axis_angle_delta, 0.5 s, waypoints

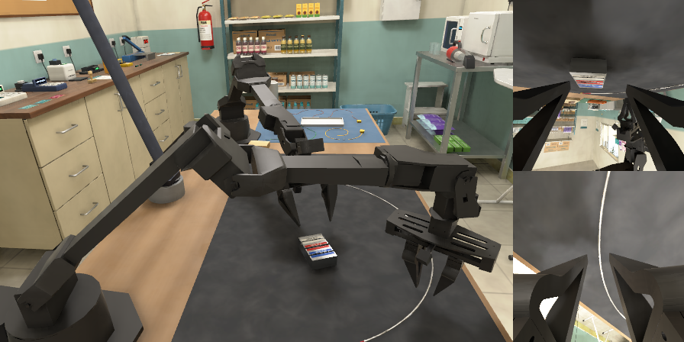R 601 -291 35, -1 4 -100, -87 49 3, 26. L 409 -151 55, 32 -68 -66, 91 42 1, 66. Camera 439 -779 450, -21 89 -42, 98 21 -4

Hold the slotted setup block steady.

right position: -0.3 0.7 -2.0; rotation: -0.31 -0.15 0.94 1.9; gripper: 1.8
left position: -0.2 -2.2 -2.5; rotation: -0.47 -0.33 0.82 1.9
